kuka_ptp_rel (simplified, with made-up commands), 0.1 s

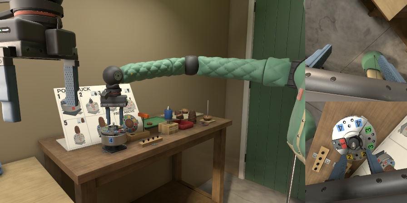R joints 97 21 -99 81 -83 85 135, 881 15 115, 0 -1 -100, 96 26 0, 45. L joints -22 122 20 100 118 -80 19, 706 567 294, 0 0 -100, 0 -100 0, 110. Torso joints 627. Base. Camera 447 827 350, 30 -94 -16, -95 -30 -1

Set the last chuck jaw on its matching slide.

R: PTP_REL {A1 0.91, A2 1.89, A3 0.40, A4 2.42, A5 0.41, A6 0.74, A7 -0.45}
L: PTP_REL {A1 0.05, A2 0.01, A3 0.00, A4 0.05, A5 0.00, A6 -0.02, A7 0.05}
SET_base({forward 0.0, left -0.1, turn_left -0.06})
